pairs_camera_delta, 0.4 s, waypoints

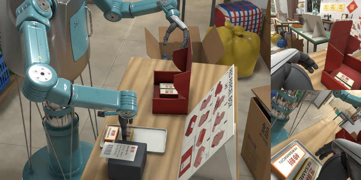R -33 146 1541, 0 83 55, 10 -55 83, 93, tips 15 -7 124, 21 101 125, 4 101 125. L 172 -201 1868, -34 93 -12, -87 -27 40, 68, tips 15 -5 124, 21 -88 125, 4 -88 125. Base. Camera 1020, 0 -83 -55

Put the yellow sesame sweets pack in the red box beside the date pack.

R: position x=+0 y=+16 z=+11 rotation rx=-0.1 ry=+0.1 rz=-0.1 thumb thumb_x=+0 thumb_y=+0 thumb_z=+0 middle middle_x=+0 middle_y=+0 middle_z=+0 | L: position x=+0 y=+0 z=-1 rotation rx=+0.2 ry=-0.1 rz=-0.1 grip=+1 thumb thumb_x=+0 thumb_y=+0 thumb_z=+0 index index_x=+0 index_y=+0 index_z=+0 middle middle_x=+0 middle_y=+0 middle_z=+0 | base forward=+0 left=+0 turn_left=+0.0
